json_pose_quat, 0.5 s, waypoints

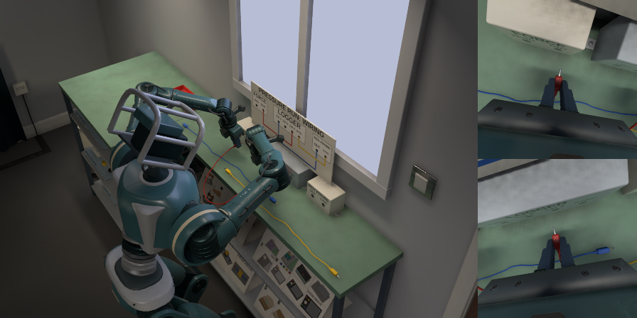R 527 101 61, 26 -1 -97, -1 -100 1, 12. L 524 316 63, 26 -1 -97, 2 -100 1, 12. Base. Camera -383 -1109 1371, 42 65 -64, 83 -56 -3
{"right": {"position": [0.527, 0.101, 0.061], "rotation": [0.005, 0.991, -0.002, 0.132], "gripper": 0.012}, "left": {"position": [0.524, 0.316, 0.063], "rotation": [0.005, 0.992, 0.011, 0.129], "gripper": 0.012}, "base": [0.000, 0.000, 0.000]}

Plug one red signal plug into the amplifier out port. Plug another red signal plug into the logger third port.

{"right": {"position": [0.536, 0.102, 0.043], "rotation": [0.001, 0.991, 0.008, 0.134], "gripper": 0.000}, "left": {"position": [0.534, 0.316, 0.046], "rotation": [0.007, 0.991, 0.001, 0.131], "gripper": 0.000}}
